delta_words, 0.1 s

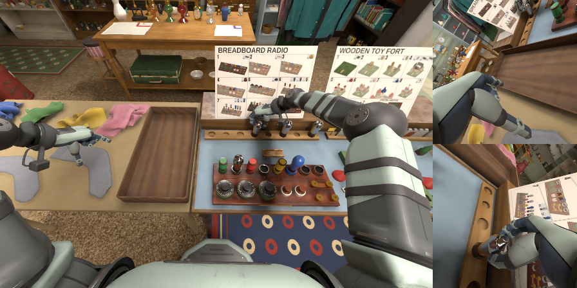R 194 546 518, 0 100 0, -85 0 52, 35, tips 13 14 105, 20 62 105, 5 61 105, -8 34 55. L -370 421 281, 0 100 0, -52 0 -86, 61, tips 12 11 103, 13 -89 104, 5 -36 62, -9 -34 55. Base. Camera 1396, 1 81 59, 100 -1 0

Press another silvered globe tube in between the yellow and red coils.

R up 1 close 16t501514497i500496500m500498499r500500498 L right 0 open 1t500500500i500499500m500500500r500500500 B500500500
